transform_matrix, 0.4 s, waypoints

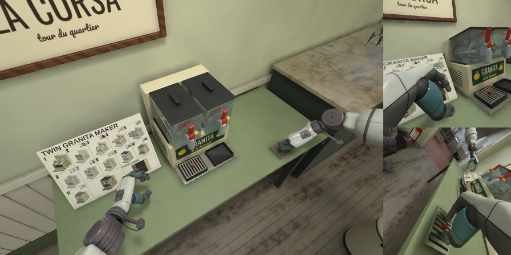R 593 -502 39, 38 -1 -92, 11 99 3, 16, tips 20 33 153, 23 83 155, 9 55 93. L 707 210 138, 25 -53 -81, -91 16 -38, 36, tips 22 -29 154, 34 -86 154, 9 -86 155. Base. Camera 323 198 869, 58 -31 -75, -50 -87 -2
right matrix: -0.918 0.107 0.382 0.593 0.113 0.994 -0.009 -0.502 -0.381 0.035 -0.924 0.039; gripper: 0.016; thumb: 0.020 0.033 0.153; index: 0.023 0.083 0.155; middle: 0.009 0.055 0.093
left matrix: -0.333 -0.910 0.246 0.707 -0.835 0.164 -0.526 0.210 0.438 -0.380 -0.814 0.138; gripper: 0.036; thumb: 0.022 -0.029 0.154; index: 0.034 -0.086 0.154; middle: 0.009 -0.086 0.155
base: 0.000 0.000 0.000

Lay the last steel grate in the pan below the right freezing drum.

right matrix: -0.919 0.108 0.380 0.593 0.114 0.993 -0.006 -0.502 -0.379 0.038 -0.925 0.037; gripper: 0.008; thumb: 0.021 0.037 0.153; index: 0.024 0.077 0.155; middle: 0.009 0.055 0.092
left matrix: -0.333 -0.910 0.245 0.707 -0.835 0.164 -0.525 0.210 0.438 -0.380 -0.815 0.138
